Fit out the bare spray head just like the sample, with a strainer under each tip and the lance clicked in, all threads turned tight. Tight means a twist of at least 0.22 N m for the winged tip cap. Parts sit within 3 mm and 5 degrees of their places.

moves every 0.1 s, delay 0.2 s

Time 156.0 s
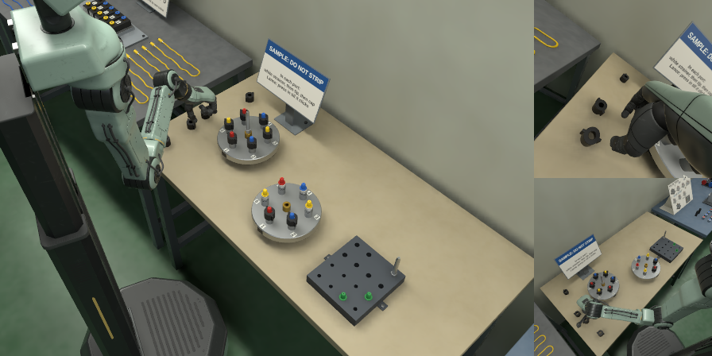C548 R446846634501600499581500559028t520524648i519589650m508553590r487549579e410808531

R486499504500483500500
R485500504500483500500
R486505503500483501500
R488508503501485501500
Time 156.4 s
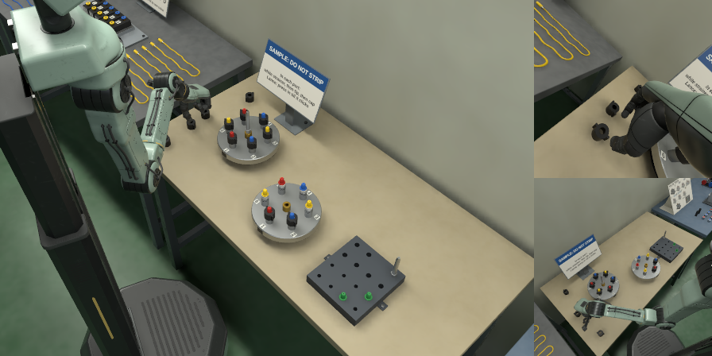C548 R440845636501600500562500578028t520524648i519589650m508553590r487549579e410808528

R493510502501492501500
R498510500500498500500
R500506500
R500502500
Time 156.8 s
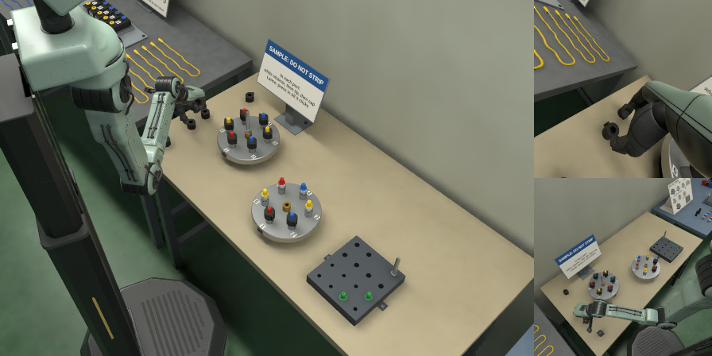C548 R435849637500600500548500588028t520524648i519589650m508553590r487549579e410809526

hold
hold
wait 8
R499506500
R498513500t500501500
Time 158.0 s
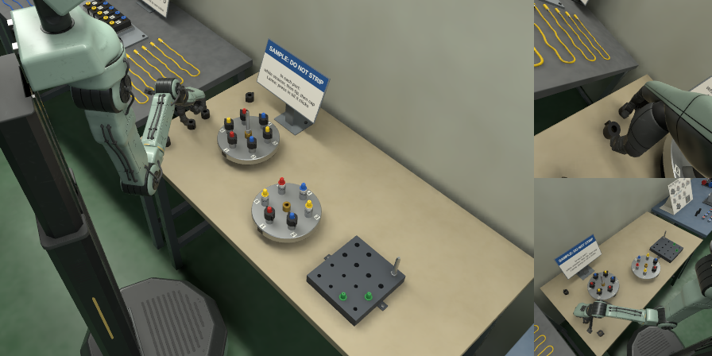C548 R436850637501600500548500588028t520524648i519589650m508553590r487549579e409809526

R499516499
R500516499t500505500i501496500m500500498r500500499
R500512500500500501500t500502500i500498500m499500500r500500501
R500506500t500505500i500495500
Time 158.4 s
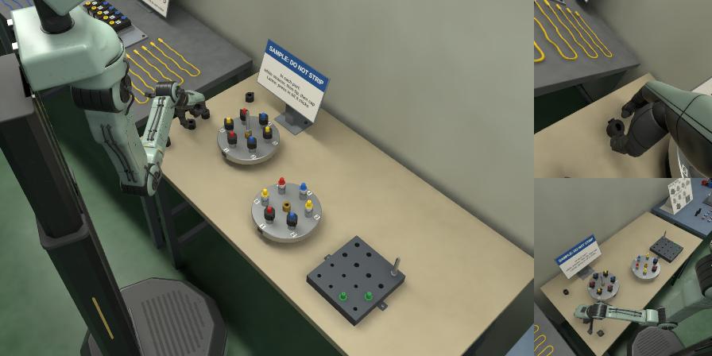C548 R435854637501600500548500588027t520524648i519589650m508553590r487549579e409809525

R500502500i500493500m500500501r500500501
Ri500497500
Rt499503500i500496500
Rt499503500i500496500
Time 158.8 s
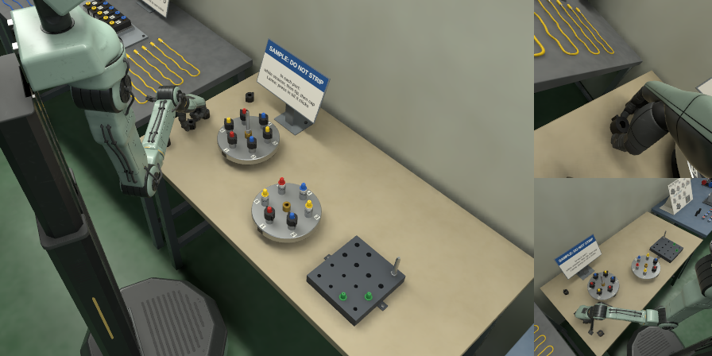C548 R435858637500600500548501588020t520529648i520584650m508552589r487549580e409809524

Rt500504500
R500499500t500501500i500499500
R500495500t501505499i501496499m500500498r500500498
R501488500500499500500t501510498i501491498m500500496r500500496
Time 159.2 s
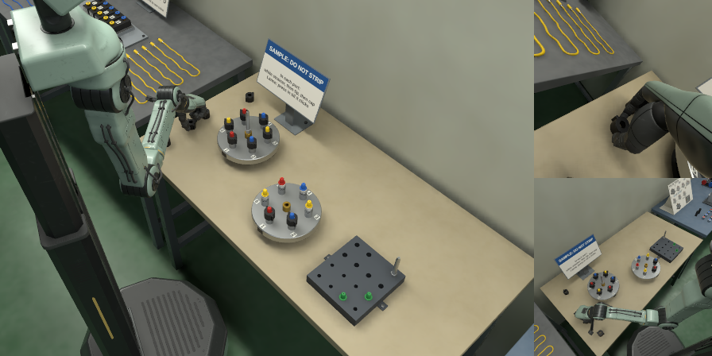C548 R435858637500600500548500588017t519531649i520581650m508553589r487549580e409809524

R505476499500498500500t501511497i501490497
R510467499500496500500t501512497i501489497m500500496r500500496
R520462498500495500500m500500496r500500497
R530460496500494500500m500500496r500500497
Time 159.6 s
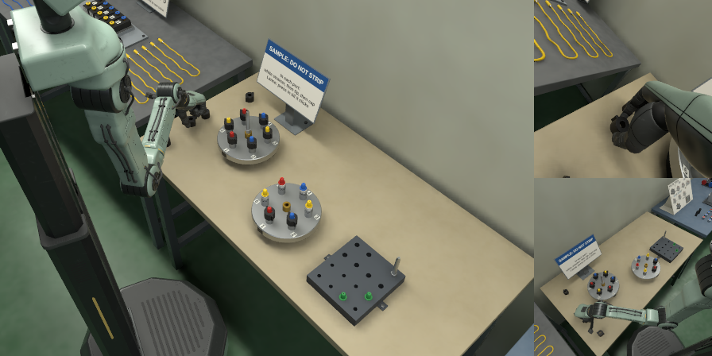C548 R436852637500600500547500588015t519532648i520580650m508553586r487549577e410809525

R538463494500493500500m500500496r500500497
R543469493499493500500
R546474492499493500500m500500496r500501497
R547477491500492500500
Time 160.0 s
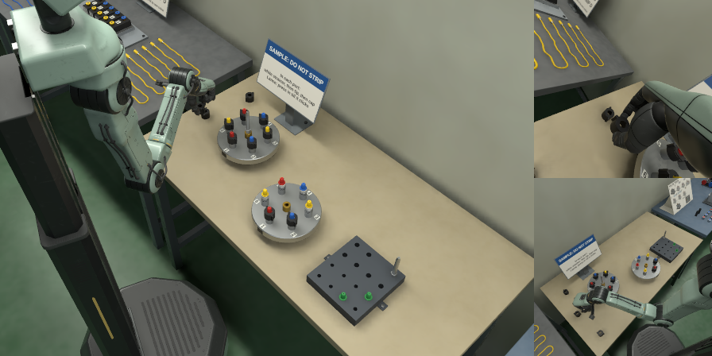C548 R448835635500600501538499592015t519532648i520580650m508553581r487549573e413808529

R548479490500491500500t502511498m500501497r500501497
R549482488499492500500
R550485486499492500500r500501498
R550486484500492500500
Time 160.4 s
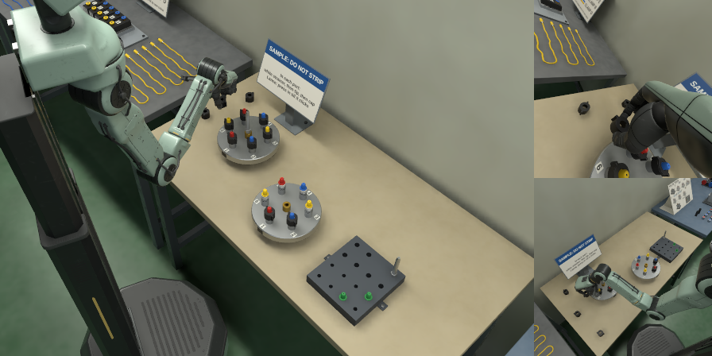C548 R469825630500600501526499597015t519532648i520580650m508553577r487550570e423806535

R549488482500492500500m500500499r500502499
R549490481499492499500
R548491480499492499500
R548492478500492500500
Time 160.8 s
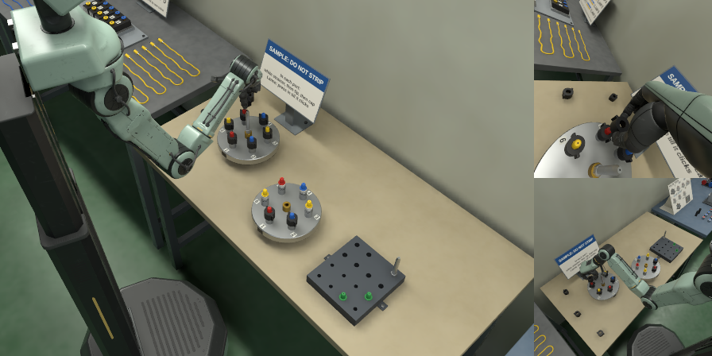C548 R490819623500600500514500599015t520532648i520580650m508554576r487551568e437801539

R548494476500492500500
R547495474500493500500
R546496474500493500500
R545498473499494499500
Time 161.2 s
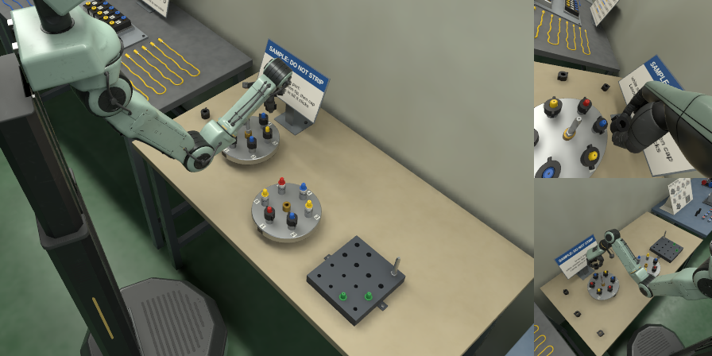C548 R512815612500600500501500600015t520532648i520580650m508554575r487552567e452795539

R540500475499495499500
R532503479500496500500
R521504486500498499500
R512504492500499499500
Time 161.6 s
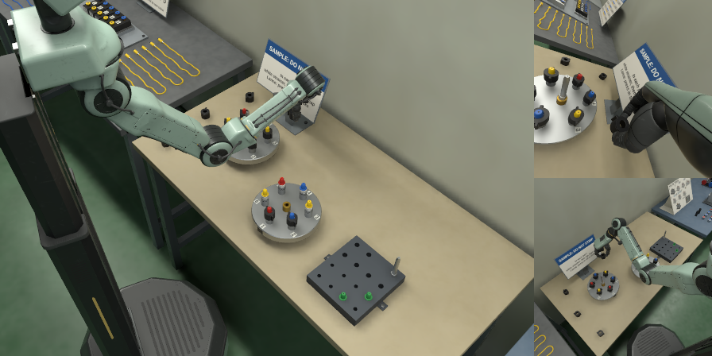C548 R531815600500600500491500600015t520532648i520580650m508554575r487552567e466787537

R504503497
hold
hold
R500500500
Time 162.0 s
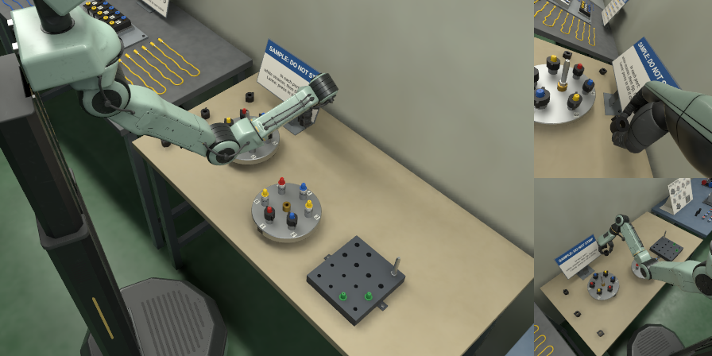C548 R537816596500600500488500599015t520532648i520580650m508554575r487552567e470784535

B499500499
B493500494
B481500482
R498498499 B469501466
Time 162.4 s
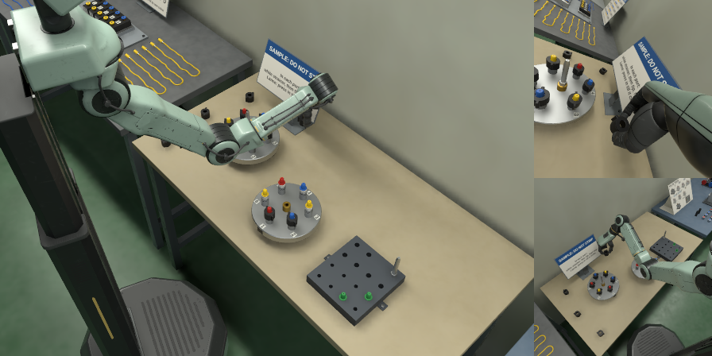C548 R537816596500600500489500599015t520532648i520580650m508554575r487552567e470784535

B459502451
R498497495 B451503444
B448504442
B449504444
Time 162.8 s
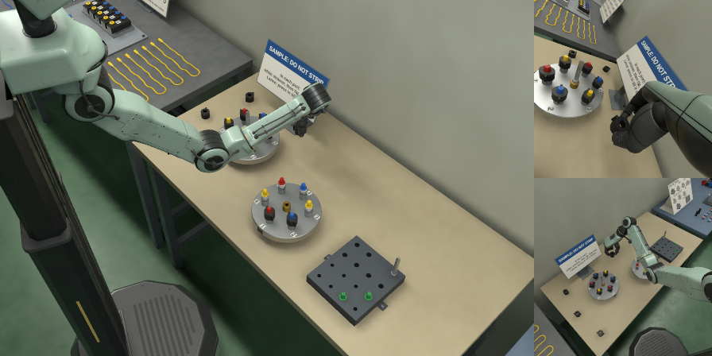C548 R532817582500600499495501600015t520532648i520580650m508554575r487552567e460784525

B453504451
B461503460
R501501502 B472503472
R502501502 B486502485
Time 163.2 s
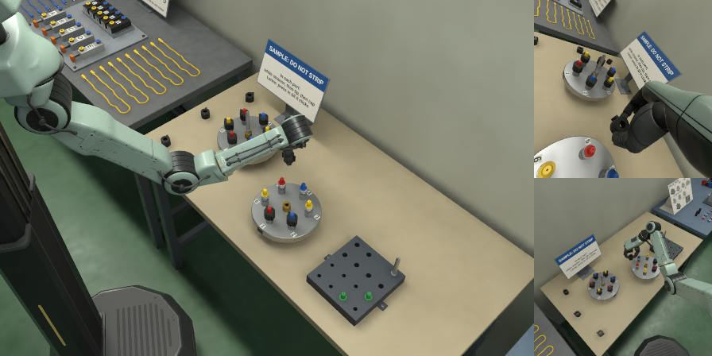C548 R521816550500600500511500599015t520532648i520580650m508554575r487552567e442784507

R503502502
hold
hold
hold
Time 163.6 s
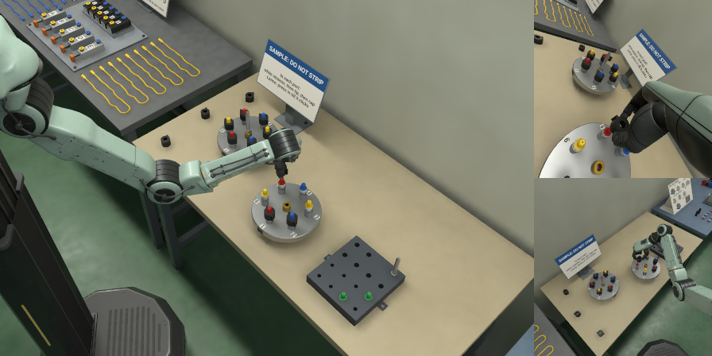C548 R516816540501600500516500599015t520532648i520580650m508554575r487552567e435784501

hold
hold
hold
R501502501 B500500500
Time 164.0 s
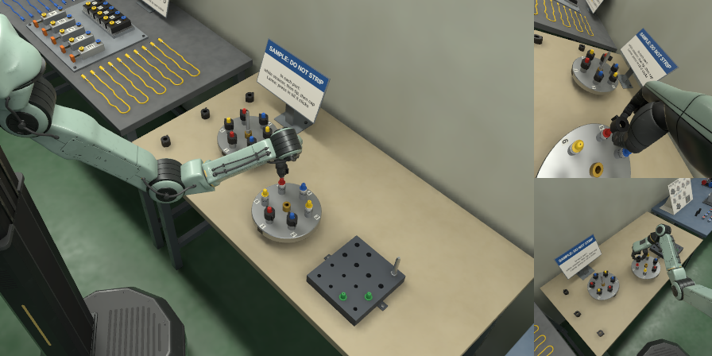C548 R516816541500600500516500599015t520532648i520580650m508554575r487552567e435784501

R500506500
R499511499
R500518499
R501523500
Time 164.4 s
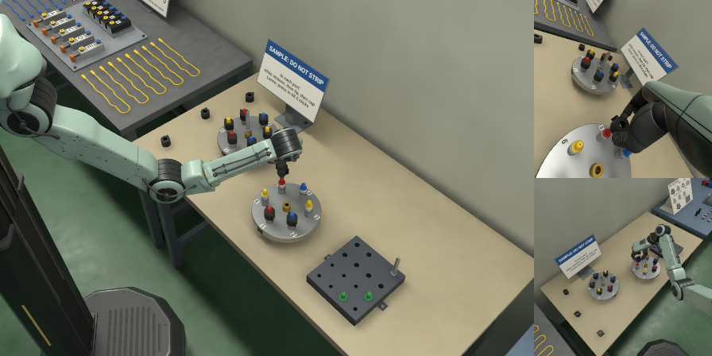C548 R516818541500600500516500599015t520532648i520580650m508554575r487552567e435784501

R501522501
R500517500
R499508500
hold
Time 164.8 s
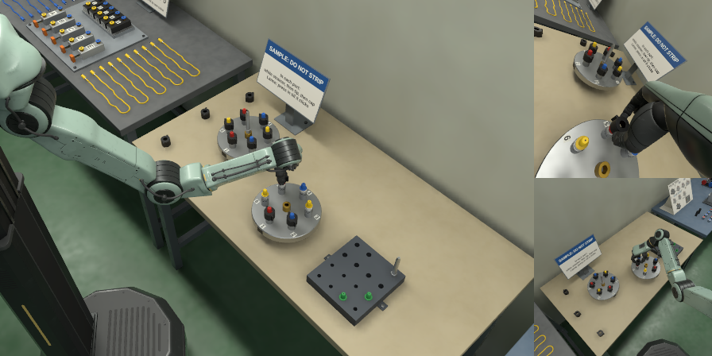C548 R517827541500600500516500599015t520532648i520580650m508554575r487552567e433786501

hold
hold
hold
R500501500
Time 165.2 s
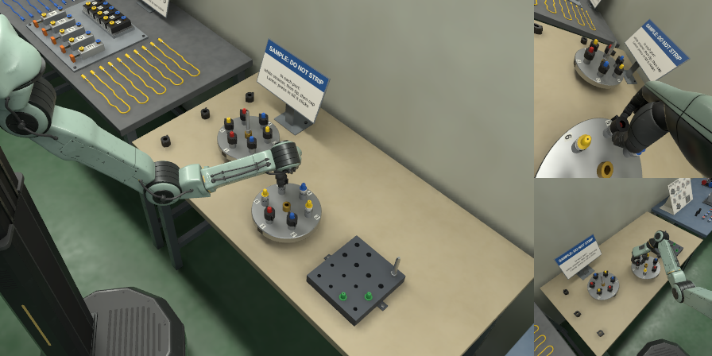C548 R516829541500600500516500599015t520532648i520580650m508554575r487552567e432786501

R499502499
R499503499
R500504500
R500505500
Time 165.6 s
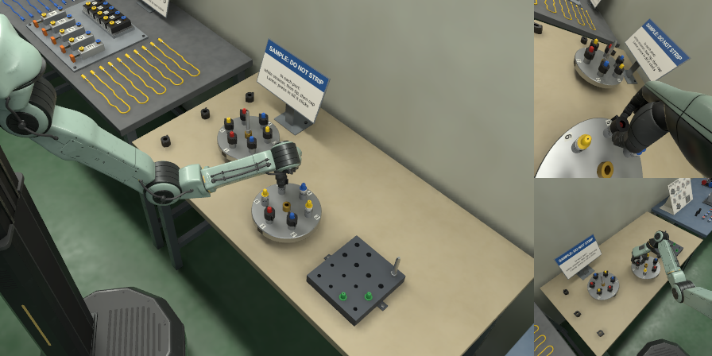C548 R516829541500600500516500599015t520532648i520580650m508554575r487552567e432786501

R500506500
R500505500
R500505500
R500505500
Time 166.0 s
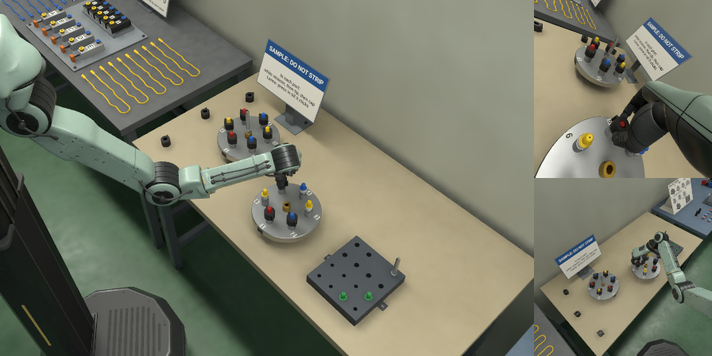C548 R516831541500600500516500599015t520532648i520580650m508554575r487552567e432787501

R500505500
R499506500
R499507500
R500499500
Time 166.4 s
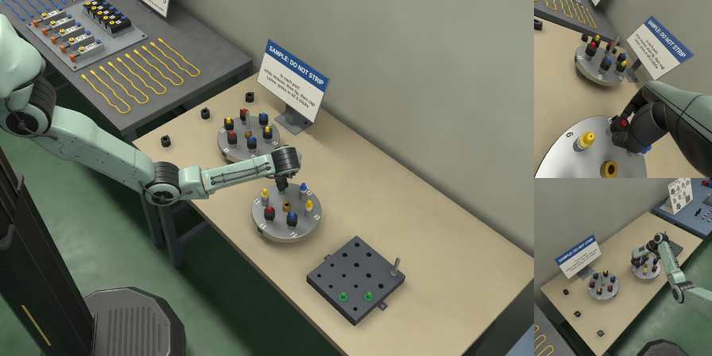C548 R516833541500600500516500599015t520532649i520579649m508554575r487552567e432787501

hold
hold
hold
hold
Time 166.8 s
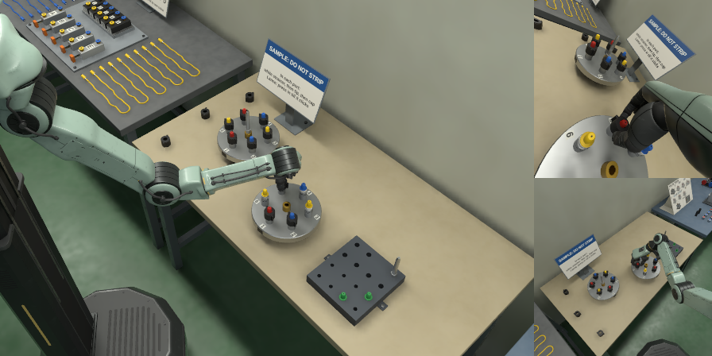C548 R516834541500600500516500599015t520533649i520580650m508554575r487552567e432787501

hold
R500501500500517500500
R500501500500534500500
R499500499500538500500
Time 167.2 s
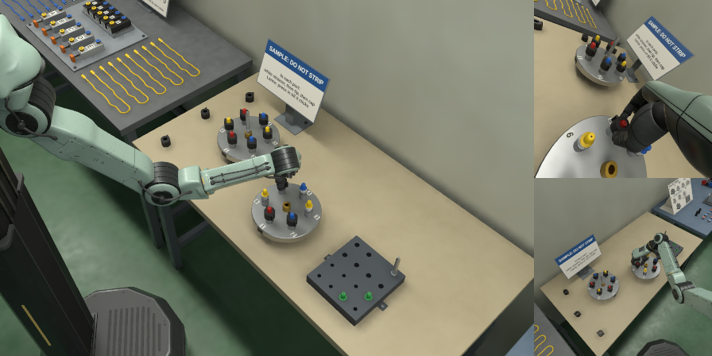C548 R516833541500600500516500599015t520533649i520580650m508554575r487552567e432787501

R499499499500537499500
R500500500500535499500
R501501499500534500500
R501501499500534500500
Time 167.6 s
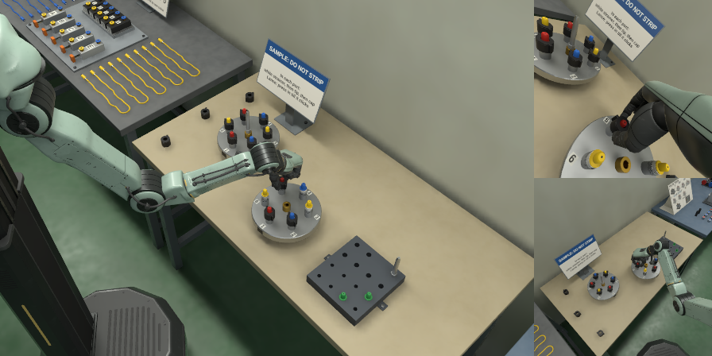C548 R516833541500600500564500577015t520533649i520580650m508554575r487552567e418796502

R500500500499533499500
R499500500499532499500t500509498i501490498
R500500500499521499500t500504499i500496499
R500501500499508500500t501500500i500501500
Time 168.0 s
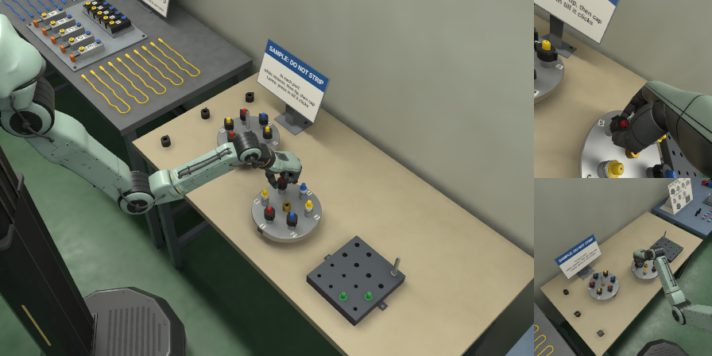C548 R516833541500600500594500534015t520533649i520580650m508554575r487552567e410800505

Rt501500500
R501501500500500500500t501500500i500501500
R500500500t500499500i500501500
Rt500498500i500502500
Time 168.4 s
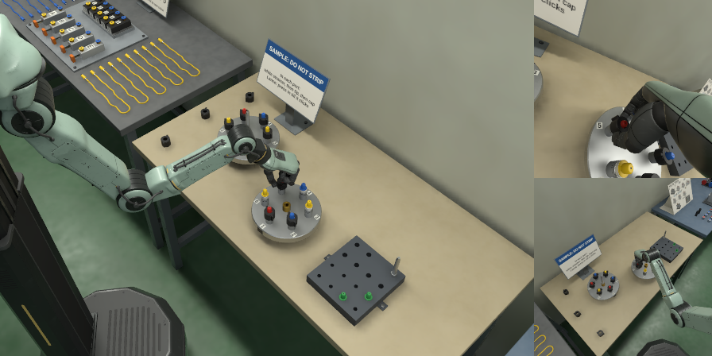C548 R516833540500600500599500516017t520531649i520582650m508554575r487552567e409800507

Rt500492500i499506500m500499503r500499502
Ri500506500m500499507r500497507
Rt500495500i500504500r500497508
Rm500500507r500498508
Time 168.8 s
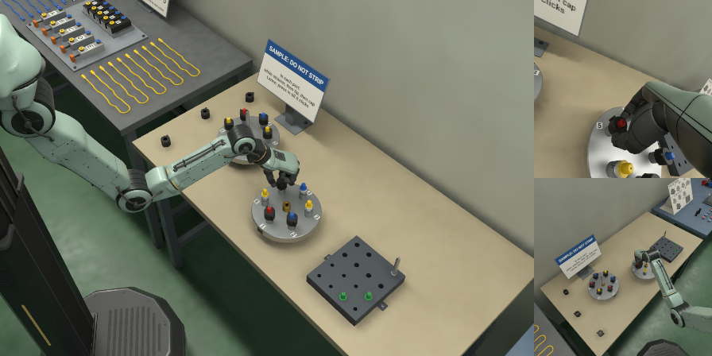C548 R516833541500600500599500516021t520529649i520584650m508553576r487552568e408800507

Rm499500507r500499506
Rm499500506
R494502494500506500500
R487504487500514500500m500500502
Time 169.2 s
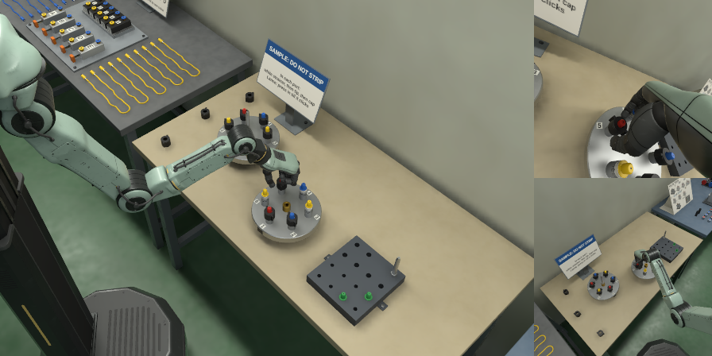C548 R516833540500600500599500516028t520524649i520588650m508552585r487548578e408800507

R482504486500518500500
R481501491500519500500
R480500500499519500500
R480500507499518500500
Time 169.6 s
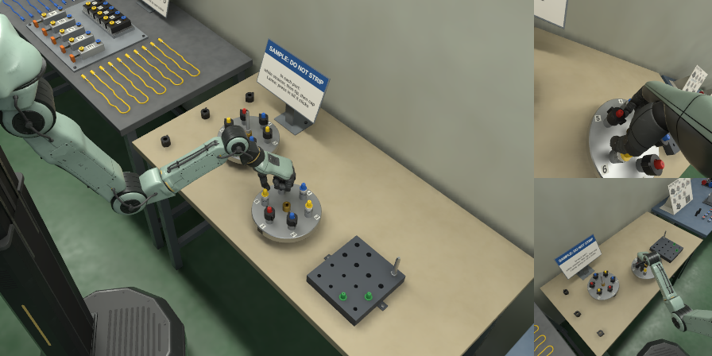C548 R511834536500600500600500498028t520524649i520589650m508552589r487548579e403803506

R483500514499512501500
R486500519i500497500
R493500522i500497500
R502501525
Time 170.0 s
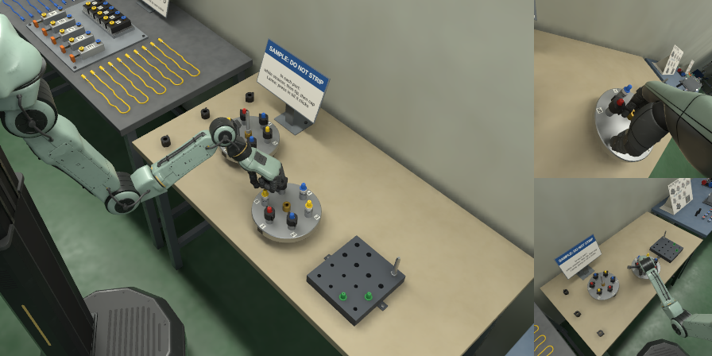C548 R503834539500600500596500473029t520524649i519590650m508552589r487548579e398804508

R512503522500499501500
R519503517
R522503507i500505501
R523502497
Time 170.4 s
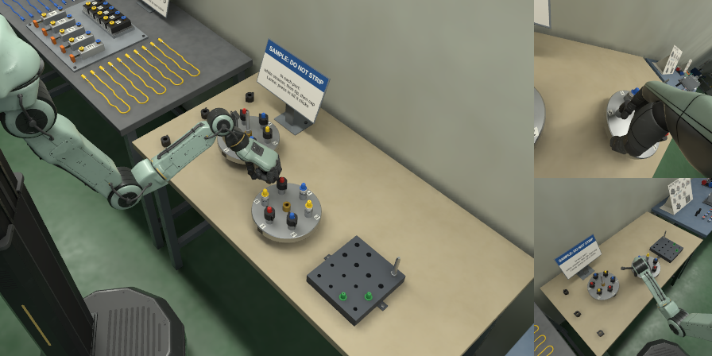C548 R503834547501600499596499472025t520524649i520584650m508552589r487548579e401803512

R520501488i499507501
R515500481i498507500
R506500476i497508500
R498500473
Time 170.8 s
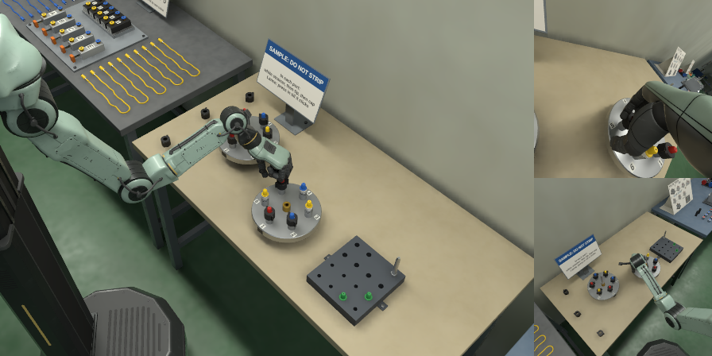C548 R512834548500600500596500473025t520524649i521584650m508552589r487548579e407800514

R489500479i498500500
R483499488i500498500
R480500497i501495500
R479501504i501494500
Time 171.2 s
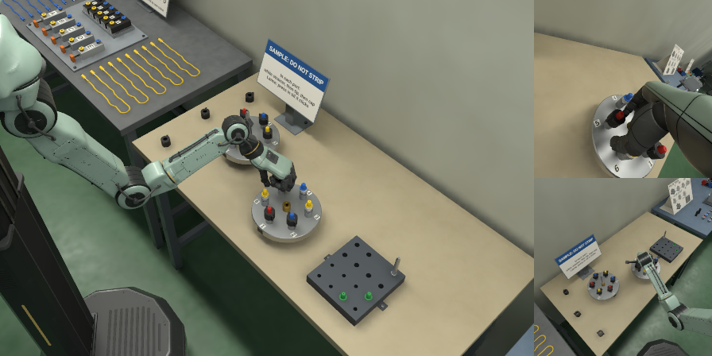C548 R511834538500600500596500473030t520524649i519594650m508552589r487548579e405801510

R482501511500500500500
R488500517
R496500520i500499500
R504501523
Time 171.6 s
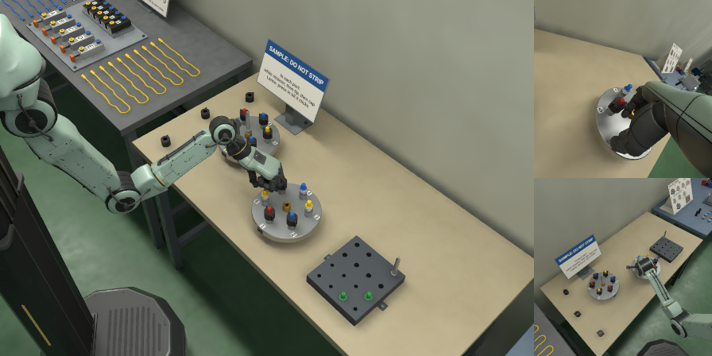C548 R503834539501600500596499473028t520524649i519589650m508552589r487548579e398804508

R513502521
R520503515i500503500
R523502504
R523501494i500505500
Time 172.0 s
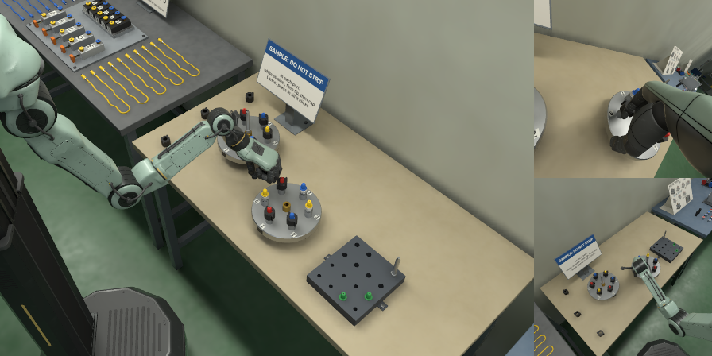C548 R503834548501600500596499472026t520524649i520585650m508552589r487548579e401802512

R519500486i499506500
R513500480i499507500
R505500475i498506500
R496500475i498502500
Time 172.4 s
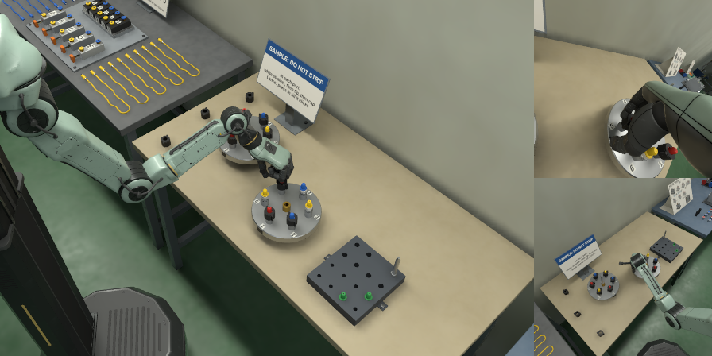C548 R512834548500600500596500473026t520524649i521586650m508552589r487548579e408800514

R488499480
R482500488i500497500
R480500497
R480501505i500497500
